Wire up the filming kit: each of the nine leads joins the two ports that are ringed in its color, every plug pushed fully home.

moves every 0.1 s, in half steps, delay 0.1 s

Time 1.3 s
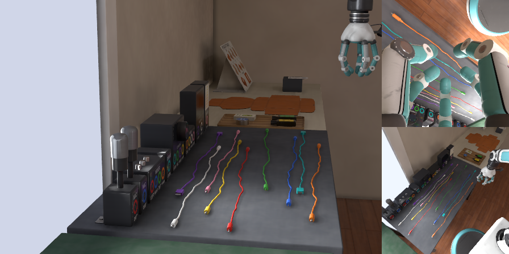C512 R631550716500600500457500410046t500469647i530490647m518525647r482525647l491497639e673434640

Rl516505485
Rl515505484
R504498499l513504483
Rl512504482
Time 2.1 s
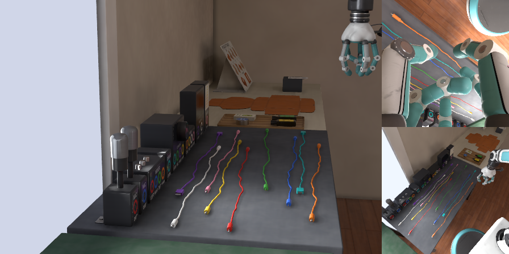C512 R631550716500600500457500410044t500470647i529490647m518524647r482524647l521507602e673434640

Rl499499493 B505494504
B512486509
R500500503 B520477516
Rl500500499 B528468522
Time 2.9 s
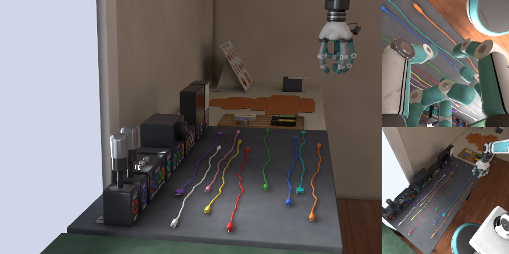C512 R612550735500600500467500406044t500470647i529490647m518524647r482524647l520506593e659434667

B543453533
B540456531
B536460529
B530466525
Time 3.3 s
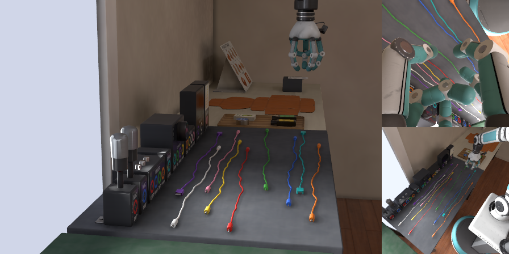C512 R591550752500600500476500403044t500470647i529490647m518524647r482524647l520506593e646434687

B524473519
B516482512
B507492506
hold
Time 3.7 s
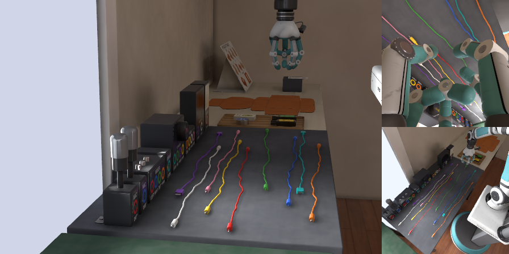C512 R580550759500600500481500402044t500470647i529490647m518524647r482524647l520506593e640434695

hold
hold
hold
hold
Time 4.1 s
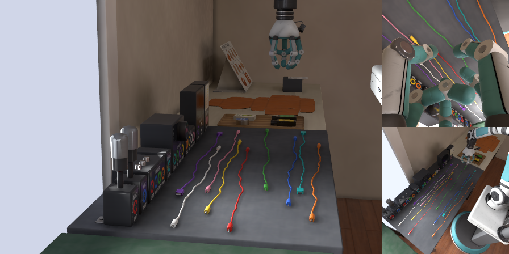C512 R580550758500600500481500402044t500470647i529490647m518524647r482524647l520506593e640434695

hold
hold
hold
R502492499e500494500
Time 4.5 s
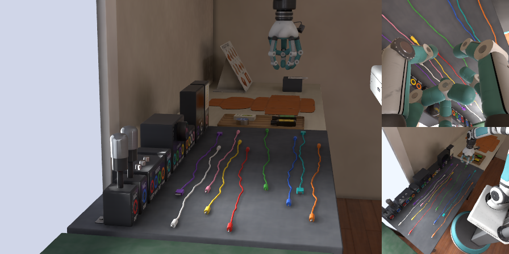C512 R580550759500600500481500402044t500470647i529490647m518524647r482524647l520506593e639434696

R502478499e500478500
R502460499e500464500
R502450499e502456499
R502448499e502456499
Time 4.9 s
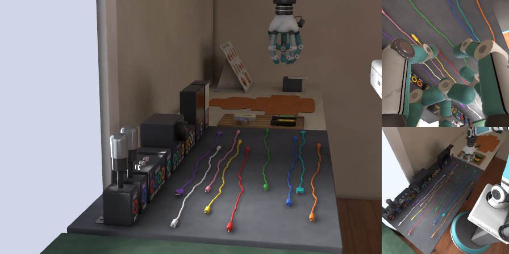C512 R580542759500600500481500402044t500470647i529490647m518524647r482524647l520506593e640428695

R502452499e502458499
R503464501e499460503
R503480501e496472504
hold
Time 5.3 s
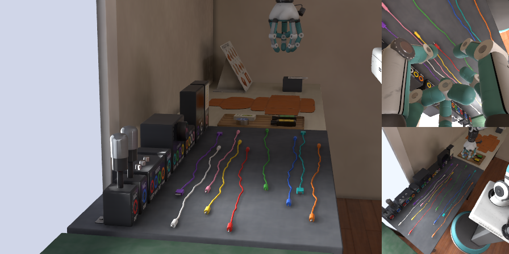C512 R580535759500600500481500402044t500470647i529490647m518524647r482524647l520506593e639419696

hold
hold
hold
hold
R502498499 E511507
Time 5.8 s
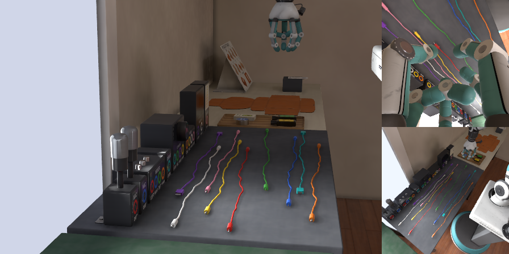C512 R580535759500600500481500402044t500470647i529490647m518524647r482524647l520506593e639419696

E534520
E556533
E562536
E546527
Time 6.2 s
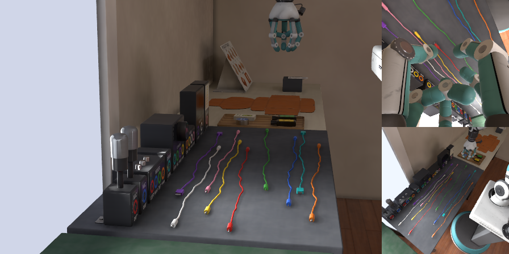C512 R580535759500600500481500402044t500470647i529490647m518524647r482524647l520506593e639419696

hold
hold
hold
hold
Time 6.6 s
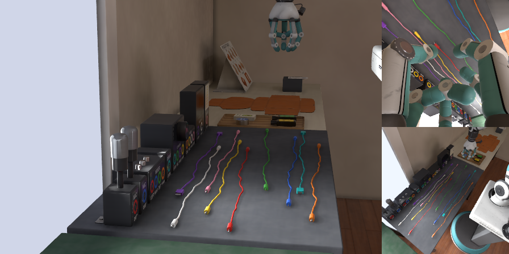C512 R580535759500600500481500402044t500470647i529490647m518524647r482524647l520506593e639419696

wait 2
Rt500506500i498501499m499499500r505493500
Rr506491501
Rr509487496
Ri499500500r511485493
Rr511485491
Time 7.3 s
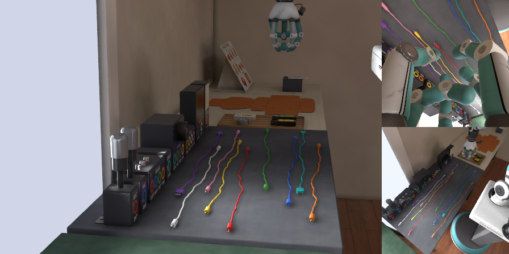C512 R580535759500600500481500402033t500475647i528491646m517524647r488516647l520506593e639419696

Rr510487491
Rr509487491
Rr507490493
hold
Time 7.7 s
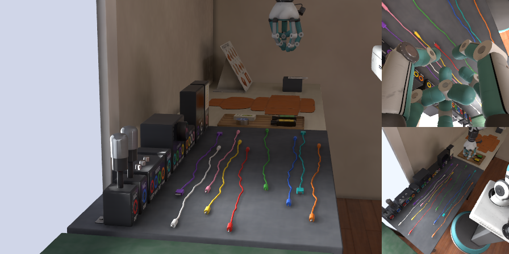C512 R580535759500600500481500402020t500476647i527491647m517523646r500499636l520506593e639419696

hold
R498506500502506502500r501499499
R492512501503514504500
R484522501503520504500
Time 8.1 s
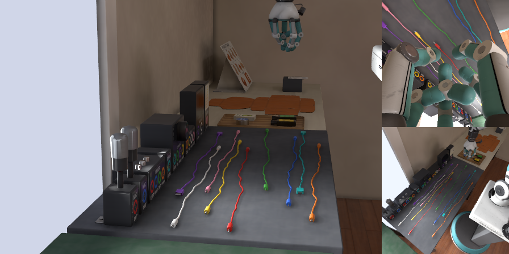C512 R579536759499600501478501402025t500476647i527491647m517523646r505493632l520506593e639420696

R480528502503526506500
R478532502505532507500
R478536502505536507500
R476536501506536509500
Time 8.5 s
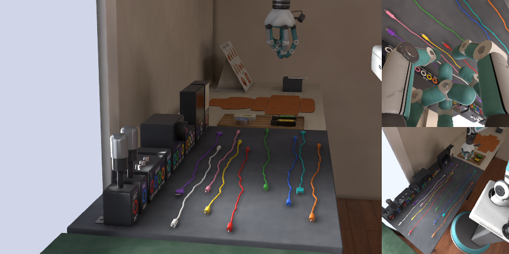C512 R574543760496600504458502409025t500476647i527491647m517523646r505493632l520506593e635421699

R474536501504536509500
R476534501504536509500
R478534500502536512500
R477534496502536512500
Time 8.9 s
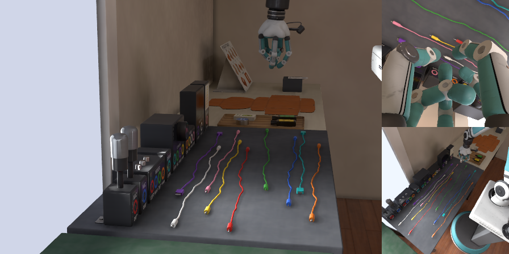C512 R569550760492599508438501422025t500476647i527491647m517523646r505493632l520506593e632423701

R477536496502536512500
R479534496502536512500
R481534495500534512500
R480532494498534513500
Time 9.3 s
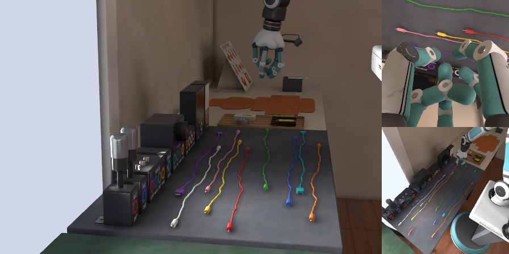C512 R563559760486598513417495444025t500476647i527491647m517523646r505493632l520506593e626426703

R480532494498536513500
R480532494499536514500
R480532492499534514500
R482530491499534514500
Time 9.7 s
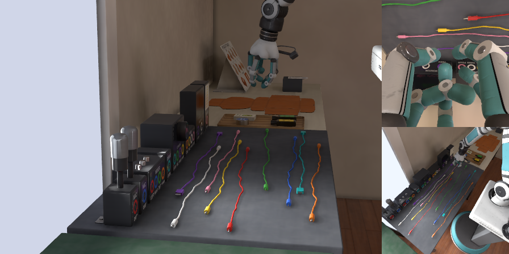C512 R558566758480597516406486468025t500476647i527491647m517523646r505493632l520506593e622429705

R482530489497534515500
R482530489495534515500
R484530489495534515500
R486530488495534515500
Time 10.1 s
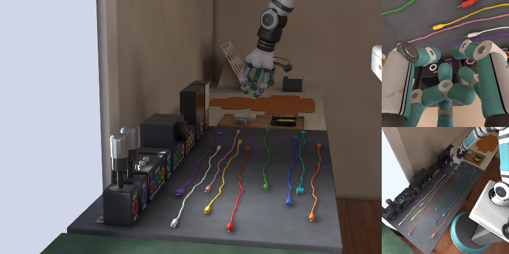C512 R554572757475595519403477491025t500476647i527491647m517523646r505493632l520506593e618432706

R486528488495534515500
R484526489495534517500
R485526487493532518500
R487526484491532518500
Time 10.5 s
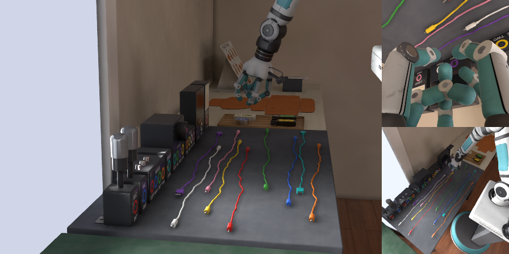C512 R550579754470593523407466517025t500476647i527491647m517523646r505493632l520506593e614435708

R487526484491532516500
R487526484491532516500
R487526484491532518500
R490524481490532520500
